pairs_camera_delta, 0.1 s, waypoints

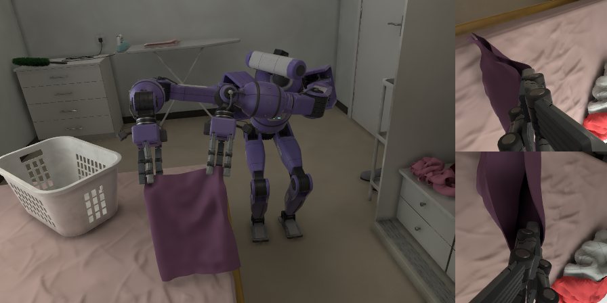R -242 83 1089, 11 98 -14, 4 -15 -99, 0. L -29 61 1100, -10 98 -16, 4 -15 -99, 0. Camera 1375, -7 -90 -43

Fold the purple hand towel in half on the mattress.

R: position x=+0 y=+0 z=+0 | L: position x=-1 y=+0 z=+0 grip=+1
